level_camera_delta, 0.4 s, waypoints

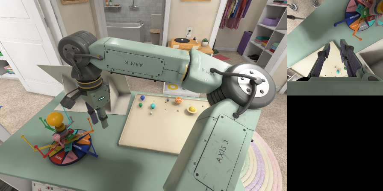R -147 346 311, 0 100 1, -73 -1 68, 30. Base. Camera 533, 0 61 79, 100 0 0

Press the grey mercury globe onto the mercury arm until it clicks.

R570510540500570499500 B500500500
